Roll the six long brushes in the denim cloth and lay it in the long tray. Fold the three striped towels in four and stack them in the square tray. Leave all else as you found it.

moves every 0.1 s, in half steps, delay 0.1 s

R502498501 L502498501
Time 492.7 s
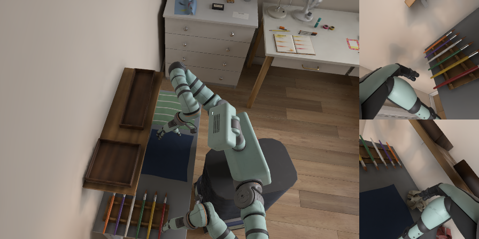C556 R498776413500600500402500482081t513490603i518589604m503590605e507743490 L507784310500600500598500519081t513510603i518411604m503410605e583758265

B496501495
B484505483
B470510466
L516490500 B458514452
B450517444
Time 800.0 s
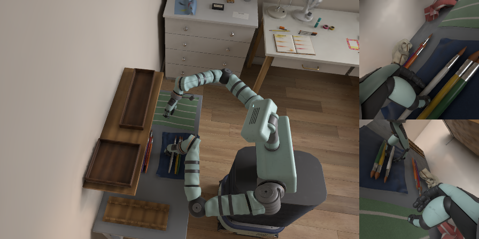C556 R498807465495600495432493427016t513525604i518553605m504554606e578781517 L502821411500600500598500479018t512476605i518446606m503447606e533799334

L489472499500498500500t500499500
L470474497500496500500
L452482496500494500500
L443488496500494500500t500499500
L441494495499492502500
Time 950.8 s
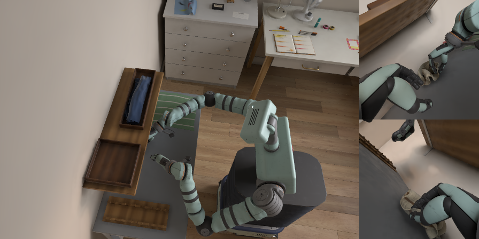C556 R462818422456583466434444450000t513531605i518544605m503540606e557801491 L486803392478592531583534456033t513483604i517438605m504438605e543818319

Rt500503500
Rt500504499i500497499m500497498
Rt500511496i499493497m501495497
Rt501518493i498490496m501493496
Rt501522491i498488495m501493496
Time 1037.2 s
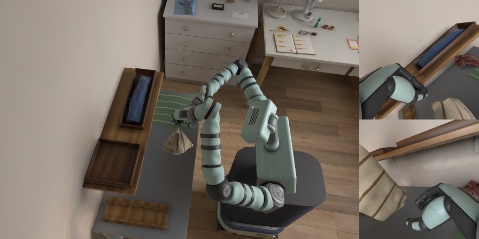C556 R517788437492551414400496507030t513518605i517561605m503560605e597770525 L508728402495599516599508486000t513466604i517460605m504463603e545730332

R494496474497512496500 L496498486500480504500
R494496474497512498500 L496498486498480503500t501487495i500507497m500499500
R492496473497512498500 L496498486498478503500
R492494473497512498500 L496498486499478502500
R494494474497512496500 L494498485499480502500t501489496i499505498
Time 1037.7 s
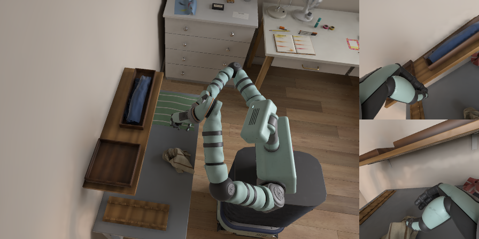C556 R515788430484548414402499518030t513518605i517561605m503560605e589774523 L505729399488598513599511506000t513466604i518460605m504462603e548727331

R494496474497512496500 L494498485500480504500t500497499i500500499m500498501
R494498474497512498500 L494498485500478504500
R494496474497512498500 L496498486498478503500
R494496474497512498500 L496498486498480503500t500496498
R494496474497512498500 L496496486500480504500i501500500
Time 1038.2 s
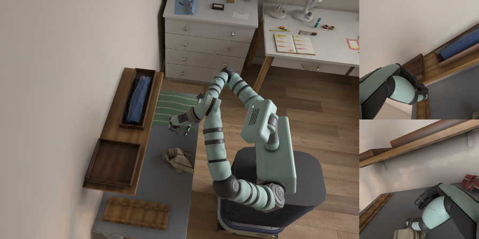C556 R512787424476546415404502529030t513518605i517561605m503560605e580779518 L503729395483598510596514526000t513467605i518460605m504461604e551723333

R492496473497512496500 L496498486500478504500
R494496474497512496500 L496498486498478503500i500499500
R495496477497510498500 L496498486499482502500
R496494482498508499500 L499498490499486502500
R500496488498504499500 L501496494499492502500
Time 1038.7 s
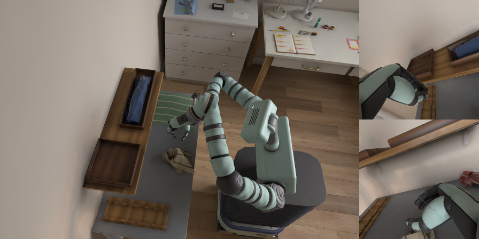C556 R509787417468544416408506539030t513518605i517561605m503560605e571783512 L501729392479598505588517544000t513467604i518460605m504460604e554720335

L502496497
hold
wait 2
Lt499496499
R503496499502498501500 L502500497500502500500t499498499i501497501m500497501
R502498501506496501500 L503506495502508501500t499506500i502489502m499490502
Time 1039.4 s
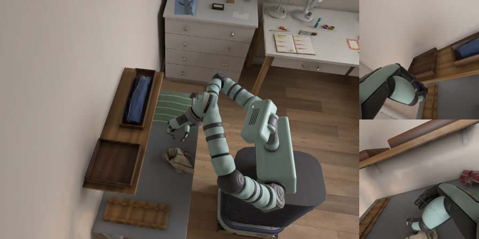C556 R509787416467544417409507540030t513518605i517561605m503560605e570783511 L500729391478598504587517546000t512467604i518460605m504460604e554719335

R503498504512492500500 L503512490503514499500t499515500i502481501m499482501e476528473
R503498506516486500500 L502520485503520499500t500517500i500483500m500486499
R502500508521482500500 L501526482503526499500i499484499m500487499
R502500508523480499500 L502528480504530497500t501506500i499491499m500493500
R504500509525480500500 L503530479504530497500i499496500
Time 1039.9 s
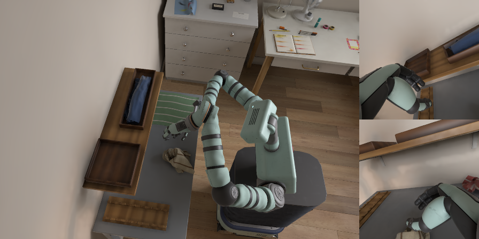C556 R509788418476556420404502530030t513518605i517561605m503560605e572779512 L500735389480597510594516530029t512483604i519440606m503442604e549726327

R504500509525480500500 L503530479503530499500
R504500509525480500500 L502532480504532497500t500499500
R504502509525480500500 L499532481504532497500
R504502509525480500500 L499532481505530498500i500501499
R502502508525480500500 L501532482505530498500t500499500
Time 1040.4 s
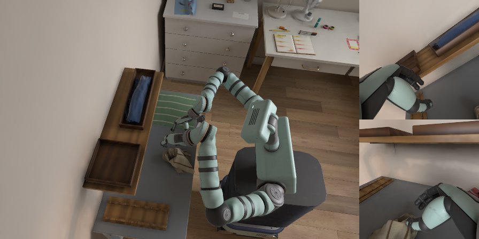C556 R510790421490573432401497511030t513518605i517561605m503560605e573773513 L500744384485597518599515502032t512483604i518438606m503439605e544739313

R502504508524480502500 L500538479503532499500
R502504508522478505500 L499548477500532500500
R505504507520478509500 L498558474499530502500
R505504507519478511500 L498562474499530502500e499572461
R503506506518476512500e500498500 L497564476499532502500
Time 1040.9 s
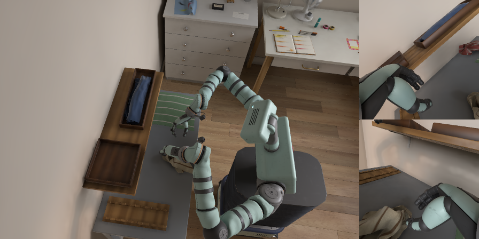C556 R511792424498585448401492489030t513518605i517561605m503560605e573771513 L500758378491597523595515473031t512482604i518439605m503439605e543754300

R503506506518476512500 L496566475496532503500
R503506506518478512500 L496566475496530503500
R505506507518478512500 L497566476499530502500
R505508507518476512500 L496566477499532502500
R503508506519476511500 L495568477496532503500
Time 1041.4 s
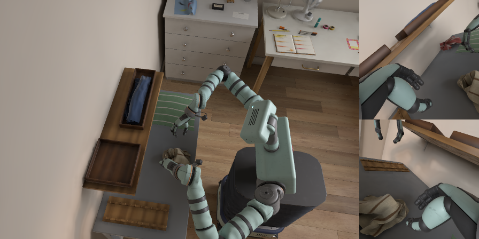C556 R512795427498593464407484466030t513518605i517561605m503560605e573770513 L498777371495597523583517446031t512482604i518439605m503439605e546772290

R503508506519478511500 L495564477496530503500
R503506506517480511500 L496558477499528502500
R504504505513484510500 L499548481499524502500
R504502505510488506500 L501536487499516502500
R503500502507492504500 L501520494499510502500
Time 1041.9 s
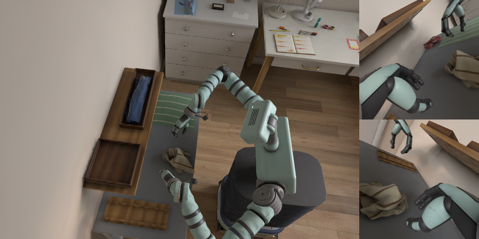C556 R512797429494597478417482447030t513518605i517561605m503560605e573771513 L497793365499597523566518427031t512482604i518439605m503439605e551785284

hold
R502498501
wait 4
L502498501
L503498504
hold
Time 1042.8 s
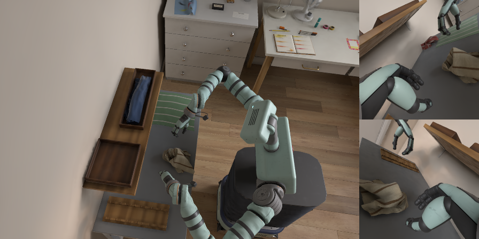C556 R512798429493598479419483444030t513518605i517561605m503560605e573771513 L497795365499597522564518425031t512482604i518439605m503439605e551787284

L502496501
hold
Lt500498500i500502500m500502500
L507502504497508501500t500496500i500504500m500505500
L512506511496516503500
L517510519498522503500t500501500i500499500m501500500e488524518
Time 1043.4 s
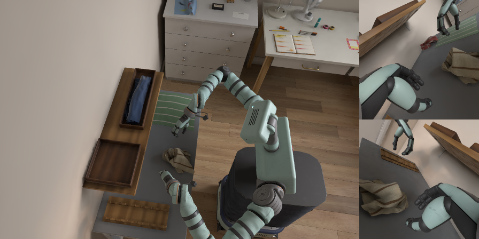C556 R512798429493598479419483444030t513518605i517561605m503560605e573771513 L497796366500598521562517423028t512481604i518440605m503441605e551787285

L520514522498526503500t501496500i500502500m500501500
L520516522495528504500t500499500i500501500
L520516522495528504500t500498500
L521516523495528504500t501493498i500505499m500503499
L520516525495528504500t500499500i499500500m500501500
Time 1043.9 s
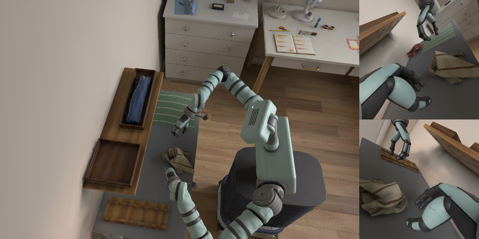C556 R512798429493598479419483444030t513518605i517561605m503560605e573771513 L502800371501598518541516410022t513478604i518443605m503444605e548792289

L520514522495528504500t500495499i500503499m500502499
L520516522498528503500t499503501i500499501m500499501
L521516523498530503500
L521516523495530504500t500503501
L520516522495528504500
